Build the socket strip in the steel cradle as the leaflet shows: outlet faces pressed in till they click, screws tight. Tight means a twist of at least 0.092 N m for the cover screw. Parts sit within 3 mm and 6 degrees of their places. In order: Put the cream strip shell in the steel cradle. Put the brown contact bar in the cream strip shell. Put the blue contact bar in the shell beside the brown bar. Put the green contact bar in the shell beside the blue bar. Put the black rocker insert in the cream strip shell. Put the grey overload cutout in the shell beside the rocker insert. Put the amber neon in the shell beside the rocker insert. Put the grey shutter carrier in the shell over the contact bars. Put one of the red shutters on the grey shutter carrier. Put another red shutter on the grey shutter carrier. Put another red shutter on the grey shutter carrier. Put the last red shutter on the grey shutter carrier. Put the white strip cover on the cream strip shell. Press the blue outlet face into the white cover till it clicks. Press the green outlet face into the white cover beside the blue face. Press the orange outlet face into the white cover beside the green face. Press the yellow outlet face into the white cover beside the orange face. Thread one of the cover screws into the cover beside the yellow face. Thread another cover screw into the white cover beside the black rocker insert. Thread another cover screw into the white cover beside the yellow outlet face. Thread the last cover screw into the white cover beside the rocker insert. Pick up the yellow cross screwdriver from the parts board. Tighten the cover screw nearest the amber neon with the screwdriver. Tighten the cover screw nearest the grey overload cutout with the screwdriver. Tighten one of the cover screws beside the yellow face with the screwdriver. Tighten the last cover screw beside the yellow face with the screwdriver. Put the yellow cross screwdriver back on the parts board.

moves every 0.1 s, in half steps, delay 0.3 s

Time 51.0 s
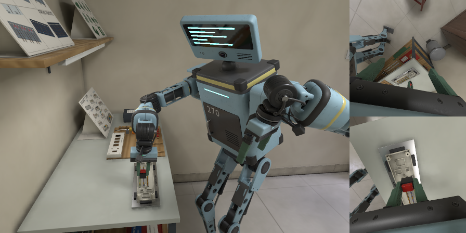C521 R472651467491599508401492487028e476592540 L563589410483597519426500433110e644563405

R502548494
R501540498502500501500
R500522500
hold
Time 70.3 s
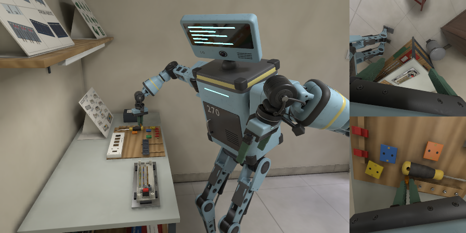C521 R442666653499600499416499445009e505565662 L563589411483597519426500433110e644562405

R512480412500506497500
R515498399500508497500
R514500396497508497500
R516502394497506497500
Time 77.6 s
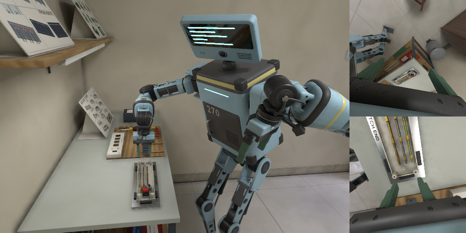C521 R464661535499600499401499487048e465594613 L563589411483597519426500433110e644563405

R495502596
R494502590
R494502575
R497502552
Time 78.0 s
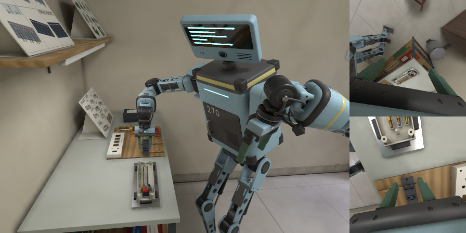C521 R463662557499600499401499487048e473587632 L563589411483597519426500433110e644563405

R499500530
R500500513
hold
hold
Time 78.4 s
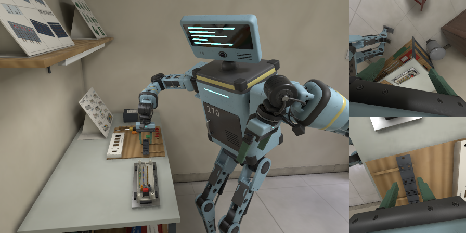C521 R462662569499600499401499487048e480583642 L563589411483597519426500433110e644563405

R500514500
R500526500500502500500
R499536502
R497540500500500500500
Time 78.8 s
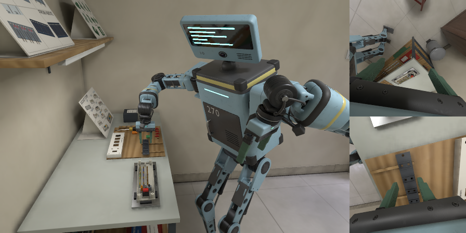C521 R462663570499600499401499487048e480584642 L563589411483597519426500433110e644563405

R500534500
R500524500
hold
hold
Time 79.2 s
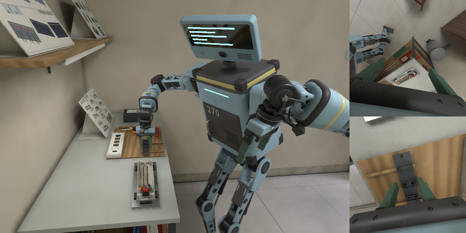C521 R462671570499600499401499487048e479587640 L563589411483597519426500433110e644563405

R498500499
R498500499500500500460
R500500500500500500460
R500500500500500500460
R500500500500500500490
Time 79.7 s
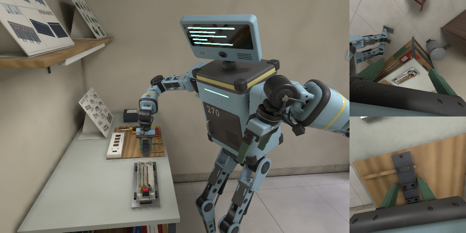C521 R462673570499600499401499487048e479587640 L563589411483597519426500433110e644563405

R500500500500500500490
R500500500500500500490
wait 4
R500482500
R500460497
R503442487
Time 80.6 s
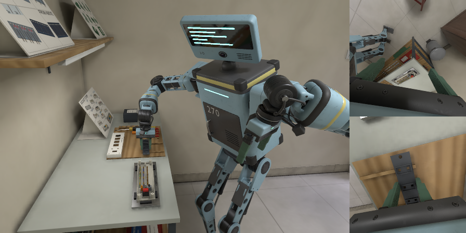C521 R462673570499600499401499487039e479587640 L563589411483597519426500433110e644563405

R504434473
R506456441e470502461
R509486412
R509500399
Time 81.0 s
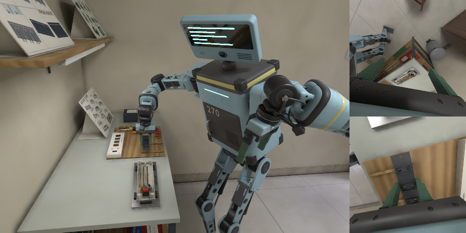C521 R462661567499600499401499488039e478584640 L563589411483597519426500433110e644563405

R510502398
R510500398
R512500399
R512500399e474516402
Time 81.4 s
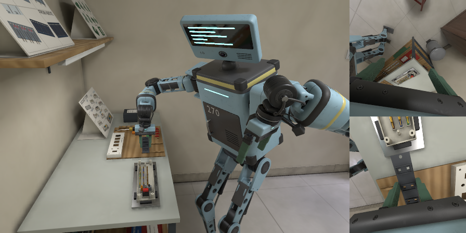C521 R464659546500600500401500487039e468591623 L563589411484597519426500433110e644563405

R511500401
R511500401500500500500
R512500399
R510500398
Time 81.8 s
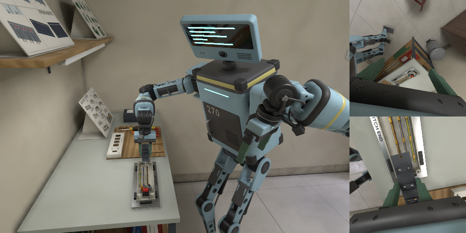C521 R467659523500600500401500487039e463595601 L563589411484597519426500433110e644563405

R511500401
R509506415
R508516432
R503526461
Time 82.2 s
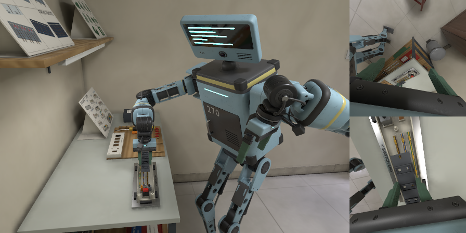C521 R469659501500600500401500487039e463598578 L563589411484597519426500433110e644563405

R501530486
R500520500
hold
hold
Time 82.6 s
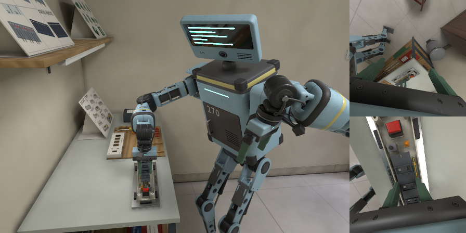C521 R470664491499600500401499487039e466600569 L563589411483597519426500433110e644563405

hold
R500506500
R500512500500502500500
R500512500
R500510500
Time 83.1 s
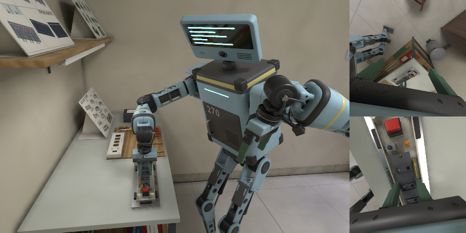C521 R470665491499600499401499487039e466601569 L563589411483597519426500433110e644563405

R500510500
R500508500
R500508500
R499508502
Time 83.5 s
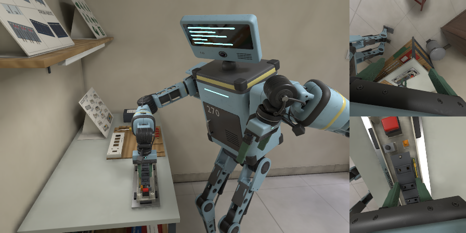C521 R470668491499600499401499488039e466602569 L563589411483597519426500433110e644563405

hold
hold
R500502500500500500510
R500502500500500500506
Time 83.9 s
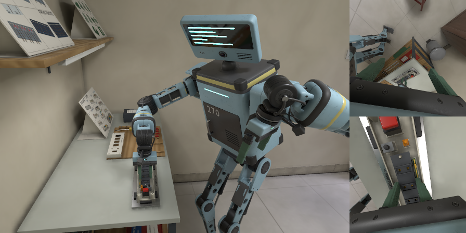C521 R470669492499600500401499488039e467603569 L563589411483597519426500433110e644563405

hold
hold
R500490500
R500472500
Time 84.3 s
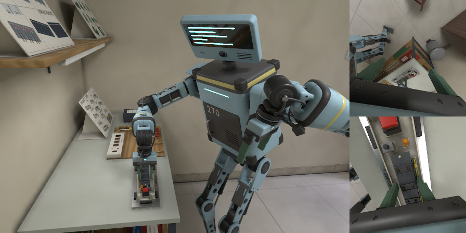C521 R470669492499600500401499488045e467603569 L563589411483597519426500433110e644563405

R498456512
R501452534
R502462561500500500475
R504482585
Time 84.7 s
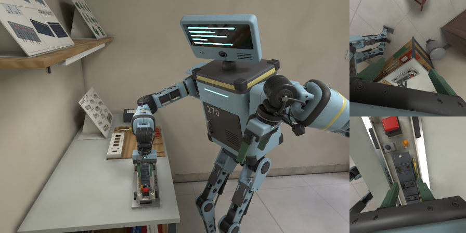C521 R470664493499600499401499488045e465600570 L563589411483597519426500433110e644563405

R505498599
R504504603
R505504602
R505504602
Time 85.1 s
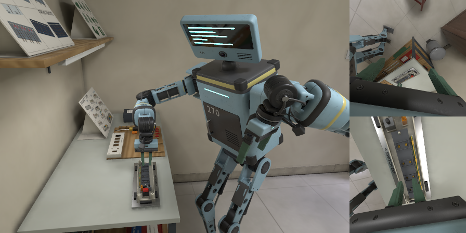C521 R471659510499600499401499488020e462598587 L563589411483597519426500433110e644563405

R504502603e515476599
R506502605
R505502602
R505504602
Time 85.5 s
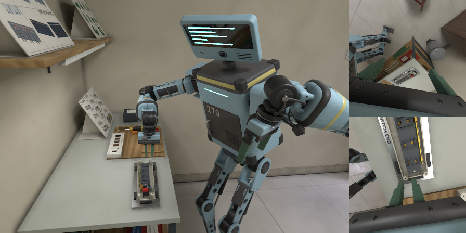C521 R472660533499600499401499488020e465595610 L563589411483597519426500433110e644563405

R505502602
R505502602
R505502602
R505502602500500500500
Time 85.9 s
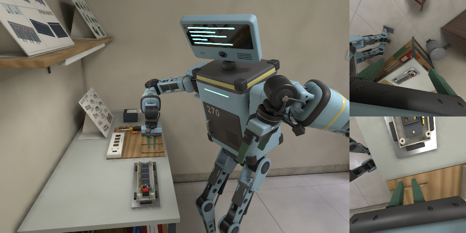C521 R473660556499600499401499488020e473588632 L563589411483597519426500433110e644563405

R505502602
R505502602
R504502603
R504502603
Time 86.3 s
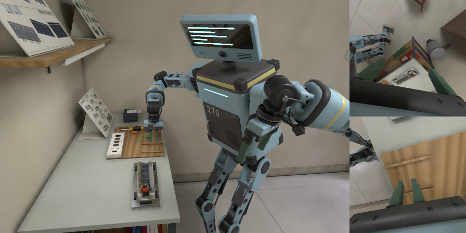C521 R474661579499600499401499488020e488578651 L563589411483597519426500433110e644563405

R505502599
R506502592e566456530
R503502577e553472520
R502500555
